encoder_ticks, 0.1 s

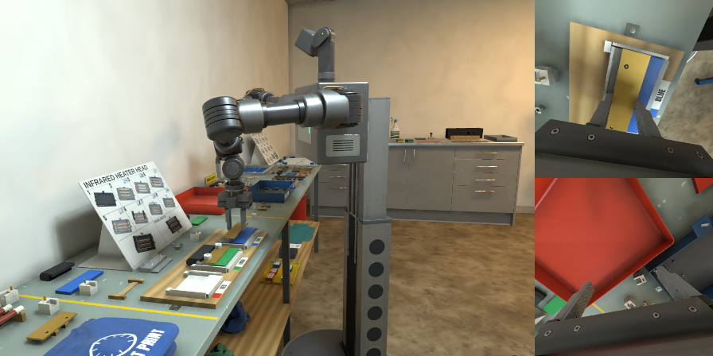R joints 113 65 -127 119 -71 1 9, 411 -443 148, 0 0 -100, -75 -66 0, 110. L joints 89 17 -114 117 -69 -11 -103, 407 131 61, 0 0 -100, -93 37 0, 39. Torso joints 828. Base. Camera 456 1365 461, -13 -97 -18, -99 13 -2
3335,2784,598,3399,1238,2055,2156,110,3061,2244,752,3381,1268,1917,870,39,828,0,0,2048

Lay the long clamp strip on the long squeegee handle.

3335,2784,598,3399,1238,2055,2156,110,3054,2243,749,3376,1272,1911,864,30,828,0,0,2048
